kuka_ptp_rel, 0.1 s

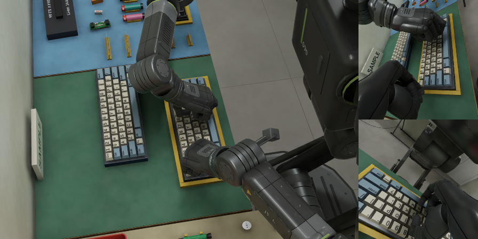R joints 82 15 -84 90 115 -101 -101, 342 -16 44, 0 0 -100, -100 1 0, 10, tips 17 29 107, 18 64 108, 7 43 72, -9 41 64, -21 40 58. L joints 85 70 -86 134 83 -53 5, 350 165 75, 0 0 -100, -50 87 0, 0, tips 21 -44 80, 17 -48 124, 6 -44 74, -10 -40 66, -23 -39 60. Torso joints 265. Base. Camera 499 738 1115, -9 -57 -82, -99 17 -1

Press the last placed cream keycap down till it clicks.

R: PTP_REL {A1 1.64, A2 1.87, A3 0.71, A4 1.41, A5 2.17, A6 0.91, A7 3.09}
R: GRIP(13.8)
R: SET_thumb({thumb_x -0.5, thumb_y -4.6, thumb_z 0.5})
R: SET_index({index_x -0.7, index_y 4.2, index_z 0.0})
R: SET_ring({ring_x 0.1, ring_y -0.3, ring_z 0.9})
L: PTP_REL {A1 -0.02, A2 -0.04, A3 -0.03, A4 -0.01, A5 -0.07, A6 0.01, A7 0.05}
